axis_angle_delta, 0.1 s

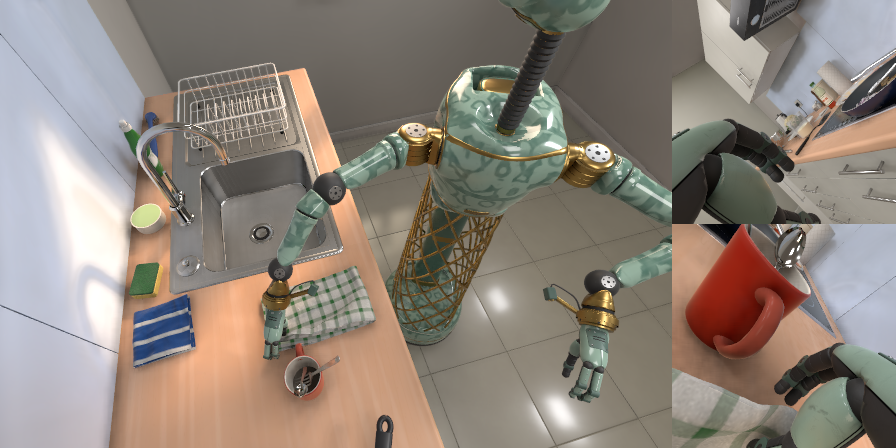R 518 -431 929, 16 -1 -99, 99 -4 16, 42, tips 13 12 105, 18 67 105, 3 67 105. L 494 178 1041, 57 -10 -82, -82 7 -57, 40, tips 13 -13 105, 18 -66 105, 4 -66 105. Camera 691 -212 1771, -54 -16 -83, -22 98 -4

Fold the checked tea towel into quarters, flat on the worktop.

right position: -0.1 0.0 0.8; rotation: 0.16 0.14 -0.98 0.5; gripper: 4.2; thumb: 0.0 0.0 0.0; index: -0.1 0.1 0.0; middle: 0.0 0.0 0.0
left position: 0.0 0.0 0.0; rotation: 0.51 0.85 0.12 0.1; gripper: 4.0; thumb: 0.0 0.0 0.0; index: 0.0 0.0 0.0; middle: 0.0 0.0 0.0
